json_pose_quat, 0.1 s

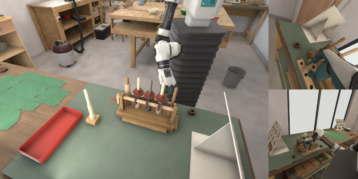R 464 -254 101, 0 0 -100, 96 28 0, 21, tips 15 27 125, 24 64 126, 7 64 126, -10 41 63, -22 39 57. Base. Camera 1037 -431 607, -76 0 -65, -1 100 1
{"arm": {"position": [0.464, -0.254, 0.101], "rotation": [0.001, 0.600, 0.800, 0.002], "gripper": 0.021, "thumb": [0.015, 0.027, 0.125], "index": [0.024, 0.064, 0.126], "middle": [0.007, 0.064, 0.126], "ring": [-0.010, 0.041, 0.063], "little": [-0.022, 0.039, 0.057]}, "base": [0.000, 0.000, 0.000]}

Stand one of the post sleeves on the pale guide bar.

{"arm": {"gripper": 0.030, "thumb": [0.015, 0.022, 0.125], "index": [0.024, 0.069, 0.126], "middle": [0.007, 0.070, 0.126], "ring": [-0.010, 0.040, 0.063], "little": [-0.022, 0.039, 0.056]}}
